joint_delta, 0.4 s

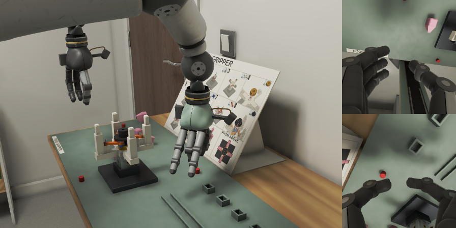R joints 100 17 -118 82 -67 13 -65, 584 -114 74, -1 -1 -100, -77 -64 1, 22, tips 0 -21 129, 23 103 129, 0 19 131, -23 101 130. L joints 129 45 -126 137 -66 14 -88, 381 209 185, 0 -1 -100, 9 -100 1, 35, tips 0 26 145, 23 -24 147, 0 -27 147, -23 -24 147. Torso joints 780. Base. Camera 173 -856 479, 40 86 -32, 90 -43 -4

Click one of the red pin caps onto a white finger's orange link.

R450425508391507497566500t500500500i500500500m500500500r500502499 L536659448526421472464497t500500500i500500500m500503500r500500500 B500500500
